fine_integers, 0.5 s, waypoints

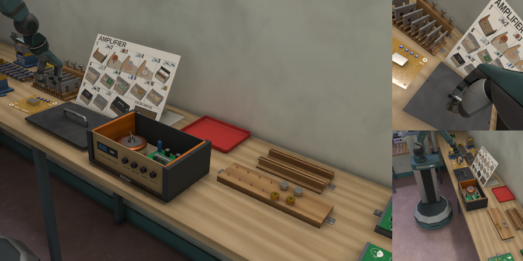R 62 425 148, -1 -28 -96, 3 96 -28, 8, tips 15 30 124, 16 63 125, 6 44 74. Base. Camera 1330 -263 722, -56 68 -48, 75 66 5
6237,42490,14775,-537,-31078,4397,822,1485,2998,12430,1581,6267,12541,618,4374,7425,0,0,0

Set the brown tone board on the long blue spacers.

6216,42482,14782,-525,-31062,4389,764,1501,2977,12425,1573,6254,12536,581,4328,7365,-9407,-284,652
